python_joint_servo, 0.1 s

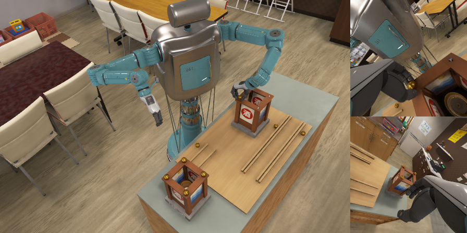R joints 109 89 -88 131 76 -74 44, 400 -361 1156, 0 0 -100, 100 0 0, 46, tips 15 16 124, 21 77 125, 5 77 125. L joints 99 35 -103 92 131 -85 -100, 385 140 1054, 0 0 -100, 88 47 0, 19, tips 14 -28 124, 23 -63 125, 6 -61 126. Torso joints 380. Base. Camera 1279 -565 2101, -65 22 -73, 42 90 -10
right.servo_j([1.898, 1.558, -1.543, 2.293, 1.319, -1.299, 0.768])
right.gripper.move(0.046)
right.move_thumb(0.015, 0.016, 0.124)
right.move_index(0.021, 0.077, 0.125)
right.move_middle(0.005, 0.077, 0.125)
left.servo_j([1.735, 0.605, -1.798, 1.611, 2.283, -1.484, -1.751])
left.gripper.move(0.019)
left.move_thumb(0.014, -0.028, 0.124)
left.move_index(0.023, -0.063, 0.125)
left.move_middle(0.006, -0.061, 0.126)
torso.move(0.380)
base.move(0.000, 0.000, 0.000)

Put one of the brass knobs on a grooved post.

right.servo_j([1.894, 1.559, -1.548, 2.293, 1.314, -1.293, 0.769])
left.servo_j([1.734, 0.457, -1.807, 1.530, 2.213, -1.710, -2.103])
left.gripper.move(0.004)
left.move_thumb(0.014, -0.030, 0.124)
left.move_index(0.023, -0.061, 0.124)
left.move_middle(0.006, -0.060, 0.125)
torso.move(0.381)
